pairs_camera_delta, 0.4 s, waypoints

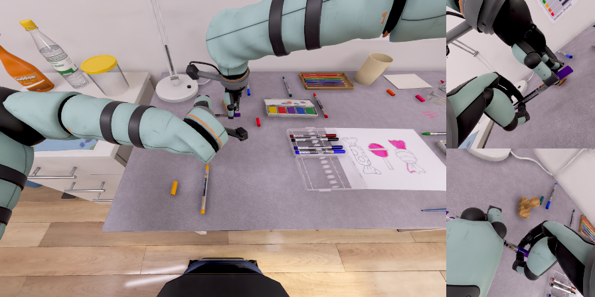R 24 -87 430, -2 85 53, 27 -51 82, 0, tips 11 31 89, 16 47 91, 6 38 53. L -44 -92 431, 1 14 99, 21 97 -14, 0, tips 12 -31 89, 16 -46 91, 6 -38 53. Base. Head 0 33. Camera 384, 0 -54 -84

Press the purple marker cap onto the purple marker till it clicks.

R: position x=+4 y=+1 z=-1 rotation rx=-0.1 ry=-5.8 rz=-4.1 thumb thumb_x=+8 thumb_y=+21 thumb_z=-14 index index_x=+5 index_y=-21 index_z=-17 middle middle_x=+0 middle_y=+0 middle_z=+0 | L: position x=-5 y=+0 z=+0 rotation rx=-0.1 ry=+0.4 rz=+4.1 thumb thumb_x=+7 thumb_y=-21 thumb_z=-13 index index_x=+5 index_y=+21 index_z=-18 middle middle_x=+0 middle_y=+0 middle_z=+0 | base forward=+0 left=+0 turn_left=+0.0
